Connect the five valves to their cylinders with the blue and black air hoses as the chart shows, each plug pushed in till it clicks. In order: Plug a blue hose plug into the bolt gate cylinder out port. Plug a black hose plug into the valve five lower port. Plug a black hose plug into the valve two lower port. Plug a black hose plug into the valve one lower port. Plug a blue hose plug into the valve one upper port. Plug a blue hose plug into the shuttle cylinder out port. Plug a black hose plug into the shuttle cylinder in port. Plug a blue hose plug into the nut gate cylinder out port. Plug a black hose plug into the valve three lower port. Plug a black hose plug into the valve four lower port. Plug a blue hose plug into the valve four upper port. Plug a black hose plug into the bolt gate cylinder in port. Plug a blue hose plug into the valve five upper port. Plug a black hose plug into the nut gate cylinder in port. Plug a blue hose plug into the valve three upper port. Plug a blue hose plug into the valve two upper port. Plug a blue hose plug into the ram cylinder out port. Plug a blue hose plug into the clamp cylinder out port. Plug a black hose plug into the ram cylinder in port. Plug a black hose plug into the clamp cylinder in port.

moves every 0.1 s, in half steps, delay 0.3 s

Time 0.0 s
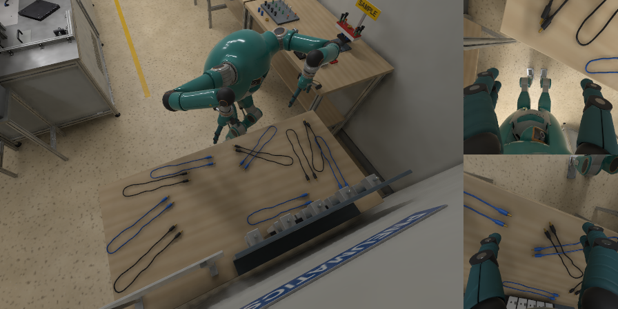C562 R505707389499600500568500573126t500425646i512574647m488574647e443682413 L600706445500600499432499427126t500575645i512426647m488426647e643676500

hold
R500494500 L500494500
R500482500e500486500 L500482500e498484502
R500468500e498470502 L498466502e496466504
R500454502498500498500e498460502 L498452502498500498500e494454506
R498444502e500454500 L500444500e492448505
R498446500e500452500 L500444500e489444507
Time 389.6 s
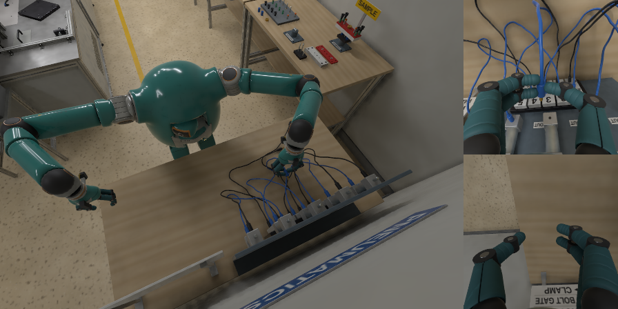C562 R388698298500600500592500540050t500466646i512533647m488533647e332647346 L566688322503599485596501528005t500513629i512491630m488489631e585651400

L522518443
L515514457
L508510472
hold
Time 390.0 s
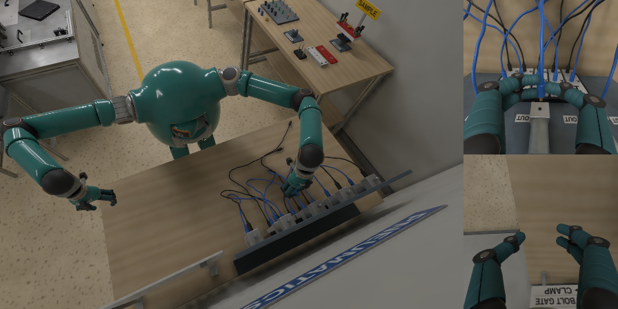C562 R388698298500600500592500540050t500466646i512533647m488533647e332647346 L573692307506599486592500539005t500513629i512491630m488489631e579653387

hold
hold
hold
hold
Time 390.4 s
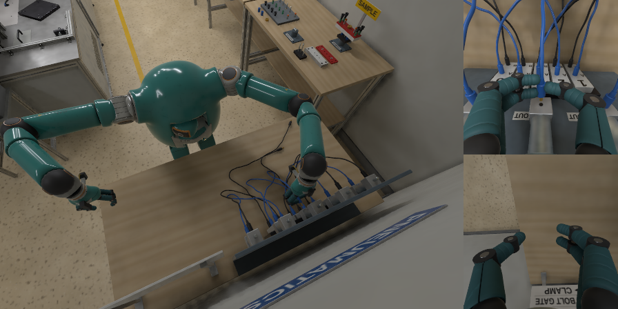C562 R388698298500600500592500540050t500466646i512533647m488533647e332647346 L574693303507599485592500539005t500513629i512491630m488489631e578654385

hold
L500498498
L502496496500502500500
L504494494
L505494492500502500500
L505498490500502500500
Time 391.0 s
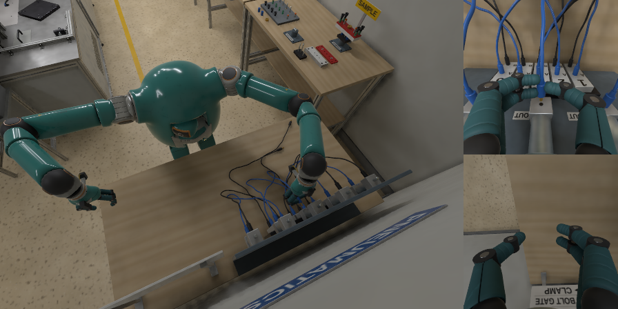C562 R388698298500600500592500540050t500466646i512533647m488533647e332647346 L574693303507599485593500538005t500513629i512491630m488489631e577654384

L503504490
L503506492
L505504492
L505502492
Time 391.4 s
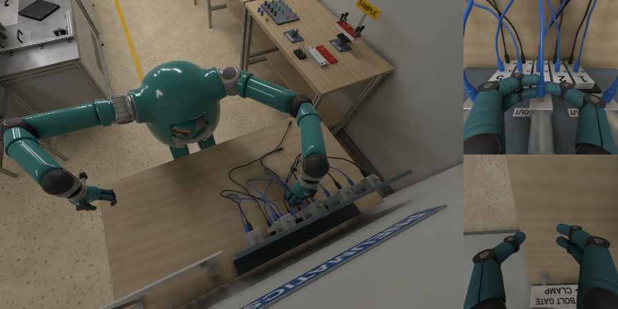C562 R388698298500600500592500540050t500466646i512533647m488533647e332647346 L575693301506599485593500537005t500513629i512491630m488489631e576654383

L505500490
L505500488
L505500488
L505500486
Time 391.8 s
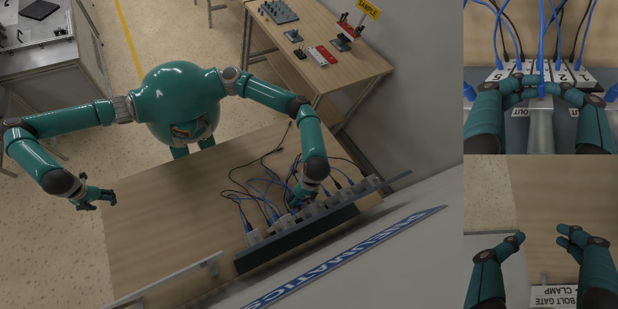C562 R388698298500600500592500540050t500466646i512533647m488533647e332647346 L575693300506599485593500537005t500513629i512491630m488489631e575654382

L507500484
L507500484
L507500482
L507500482
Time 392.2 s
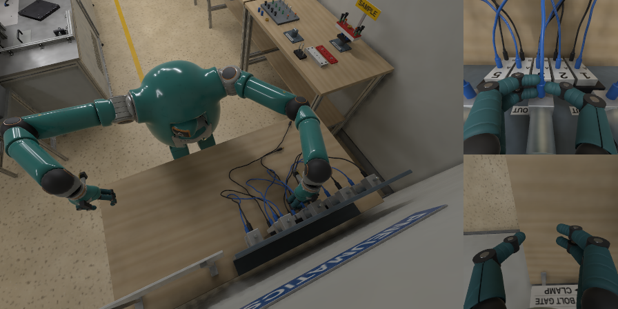C562 R388698299500600500592500540050t500466646i512533647m488533647e332647346 L576693299506599485593500537005t500513629i512491630m488489631e574654380

L509500481
L502502496500500500500
hold
hold
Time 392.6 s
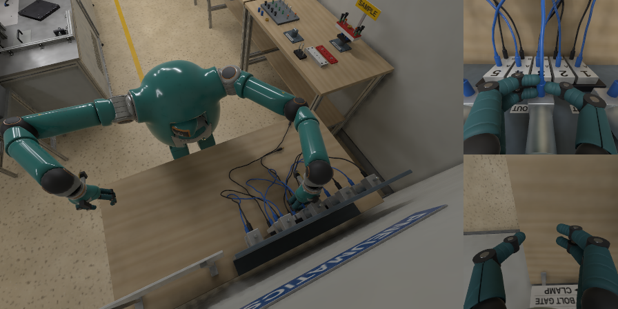C562 R388698299500600500592500540050t500466646i512533647m488533647e332647346 L576693298506599486593500537005t500513629i512491630m488489631e573654378

hold
hold
hold
hold
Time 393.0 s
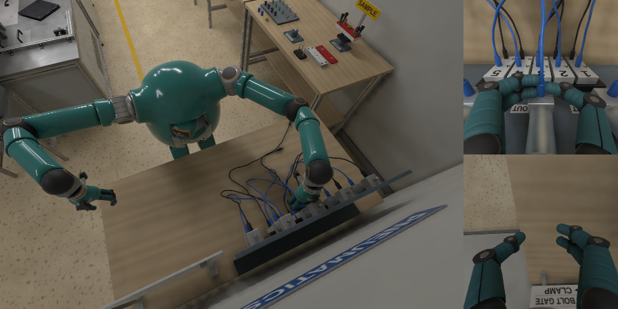C562 R388698299500600500592500540050t500466646i512533647m488533647e332647346 L576693298506599485593500537005t500513629i512491630m488489631e573654379

L500500498498500500500
L498500504
hold
hold
hold
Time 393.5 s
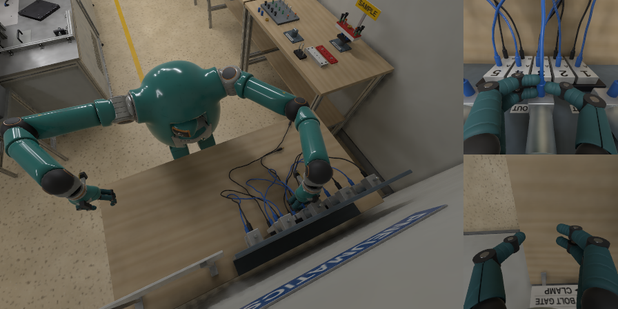C562 R388698298500600500592500540050t500466646i512533647m488533647e332647346 L576693298506599485593500537005t500513630i512491630m488489631e573654379

Lt500487492i500509495m500512494
L498500500t500496496i500501498m500503497
Lt500505500i500491500m500493499
L498494502t500509502i500489501m500490500
L495476508t500510502i500488501m500489501
L495454518500498500500t500506500i500494501m500494501
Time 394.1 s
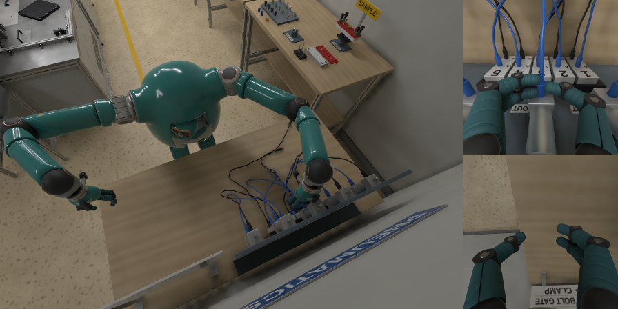C562 R388698298500600500592500540050t500466646i512533647m488533647e332647346 L576693298506599485593500537007t500514629i512490630m488489630e574654380

L500434538500488500500t500502499m500498500
L502422556500478500500t500499499
L507416577500466500500
L512418591500456500500e526446568
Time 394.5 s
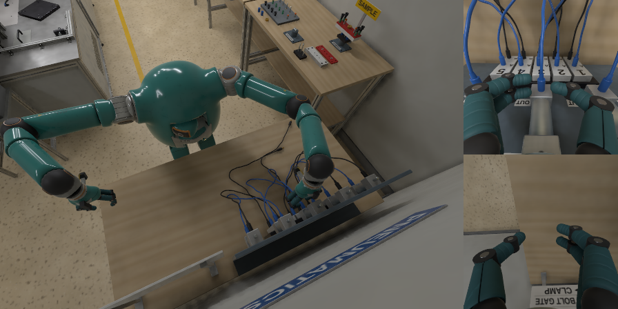C562 R388698298500600500592500540050t500466646i512533647m488533647e332647346 L575686301506599485592500538027t500523630i512479631m488479631e574652381

L519444607500448500500e532448592
L520478620502442502500e535464609
L520522622502440502500e535490609
L519548615502438502500e529506608
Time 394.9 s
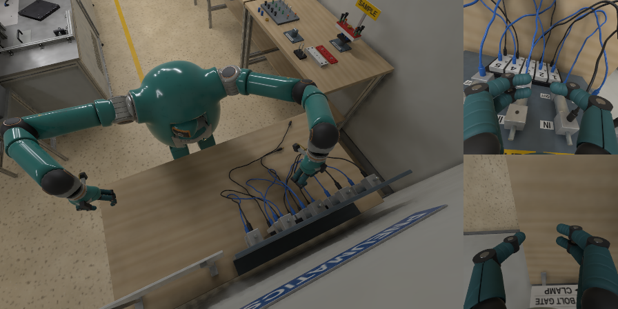C562 R388698298500600500592500540050t500466646i512533647m488533647e332647346 L577669318511598486579500562026t500522629i512479631m488479631e579643392

L517564611502434502500
L517568609502432502500
L517568611500430502500
L519568611500430502500
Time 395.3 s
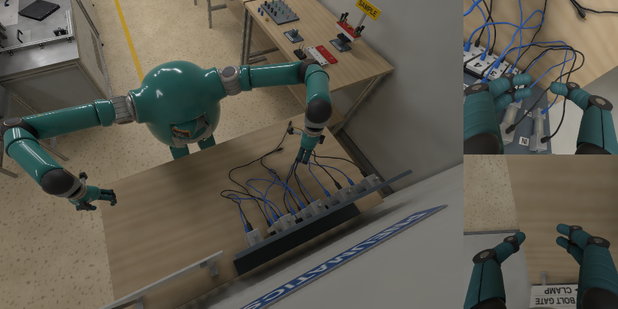C562 R388698298500600500592500540050t500466646i512533647m488533647e332648346 L582677346516598493538500593025t500522630i512479631m488479631e587640421

L519568609502430502500
L519568609502432502500
L517568609500434500500
L517566609500434500500
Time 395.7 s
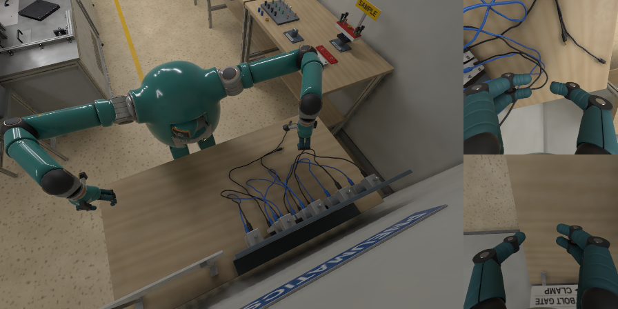C562 R388698298500600500592500540050t500466646i512533647m488533647e332648346 L586691370517599502486500599025t500522630i512479631m488479631e586641443

L519566611500436500500
L519566609500438500500
L519566607500442502500
L519564605500448502500
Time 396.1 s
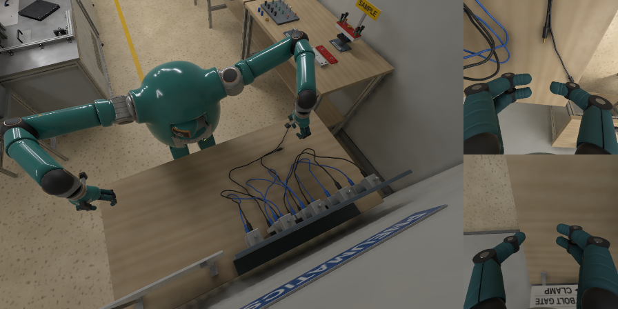C562 R388698298500600500592500540050t500466646i512533647m488533647e332648346 L589704391514599509446500584025t500522630i512479631m488479631e581639459

L516562597500456500500e461486544
L515558583500464500500e472492532
L512554565500474500500e483494517
L509552549502480500500e494496504
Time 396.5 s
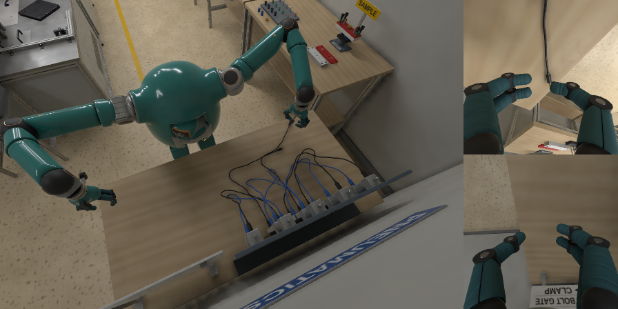C562 R388698298500600500592500540050t500466646i512533647m488533647e332648346 L593720417508599514415500552025t500522630i512479631m488479631e568633475

L504546526e506502494
L501538510
L500522502500500498500
hold
